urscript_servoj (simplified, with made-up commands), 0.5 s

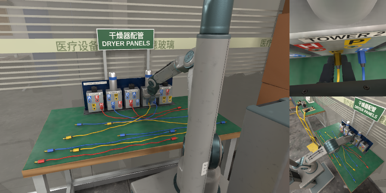R joints 36 46 39 89 -53 30 36, 731 -121 49, 50 -7 -86, -14 -99 0, 14. Torso joints 434. Camera -305 373 535, 85 -38 -36, -41 -91 1
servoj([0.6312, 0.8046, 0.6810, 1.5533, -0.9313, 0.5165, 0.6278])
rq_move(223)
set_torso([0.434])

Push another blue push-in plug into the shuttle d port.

servoj([0.6469, 0.7875, 0.6942, 1.5765, -0.9248, 0.5129, 0.6147])
rq_move(189)
